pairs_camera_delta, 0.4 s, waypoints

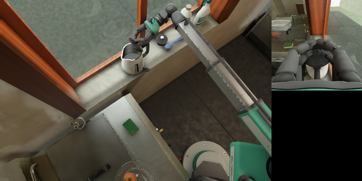R 4 -286 1117, -77 62 16, -58 -78 25, 0, tips 18 -7 145, 18 7 145, -18 15 147, -18 -17 147. Camera 1294, -1 -30 -95

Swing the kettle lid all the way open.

position x=+24 y=-17 z=+0 rotation rx=+0.0 ry=-0.3 rz=+0.1 thumb thumb_x=+0 thumb_y=+2 thumb_z=-1 index index_x=+0 index_y=-3 index_z=-1 middle middle_x=+0 middle_y=-6 middle_z=-2 ring ring_x=+0 ring_y=+6 ring_z=-2
